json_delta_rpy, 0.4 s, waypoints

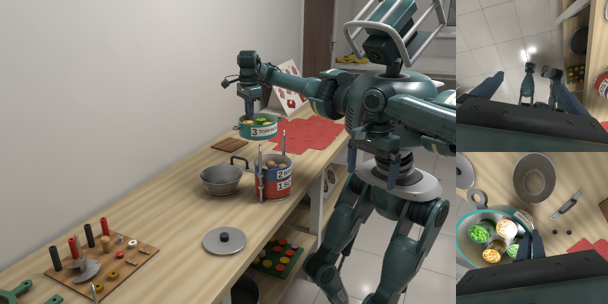R 317 -362 1092, 0 0 -100, -18 -98 0, 5. L 314 161 1061, 0 0 -100, 0 -100 0, 110. Base. Camera 1077 687 1526, -49 -78 -40, -83 55 -5

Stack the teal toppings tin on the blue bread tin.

{"right": {"position": {"x": -14.4, "y": 21.6, "z": -3.4}, "rotation": {"roll": 0.5, "pitch": -0.1, "yaw": 29.5}, "grip": 0.00}, "left": {"position": {"x": 0.0, "y": 0.1, "z": 0.0}}}
